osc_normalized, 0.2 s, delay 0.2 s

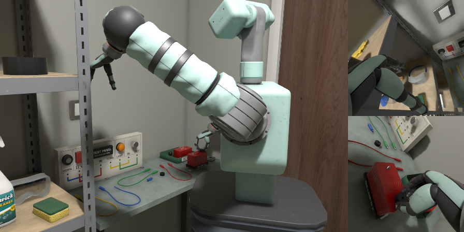R 210 -644 97, 0 0 -100, 100 1 0, 17, tips 12 24 104, 17 55 105, 4 52 104. L 488 -23 479, 0 0 -100, -100 0 0, 81, tips 13 10 103, 18 -89 104, 3 -90 105. Base. Camera 36 862 564, 21 -96 -18, -98 -22 2

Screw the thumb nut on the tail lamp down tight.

[-0.002, 0.002, 0.000, -0.007, -0.005, -0.620, 0.94, 0.000, 0.000, 0.000, 0.000, 0.000, 0.000, 0.000, 0.000, 0.000, 0.000, 0.000, 0.000, 0.000, 0.000, 0.000, -1.00, 0.000, 0.000, 0.000, 0.000, 0.000, 0.000, 0.000, 0.000, 0.000, 0.000, 0.000, 0.000]
